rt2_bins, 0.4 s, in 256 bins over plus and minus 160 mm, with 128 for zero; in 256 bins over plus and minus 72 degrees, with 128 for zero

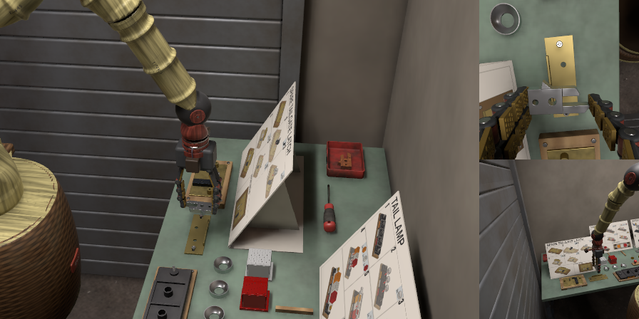R 491 152 107, 1 -1 -100, -99 12 -1, 71. Base. Camera 647 -972 1078, -4 80 -59, 100 5 0

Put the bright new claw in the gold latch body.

0 128 204 128 127 128 130 139 128 128 128
